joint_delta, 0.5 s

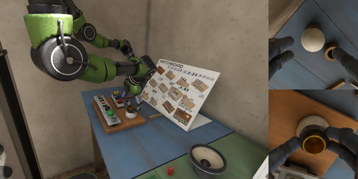R joints -15 -4 89 39 -92 80, 393 -65 881, 0 0 -100, 41 -91 0, 35, tips 0 -26 144, 12 25 146, -12 26 146. L joints 19 28 55 40 -74 97, 635 340 926, 0 0 -100, 57 -82 0, 55, tips 0 37 146, 12 -35 146, -12 -36 147. Torso joints 806. Base. Camera 73 -599 1226, 49 79 -36, 85 -52 3

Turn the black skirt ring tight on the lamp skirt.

R500502497499493492511t500494500i500506500m500505500 L500500499500500500499t500500500i500500500m500501500 B500500500
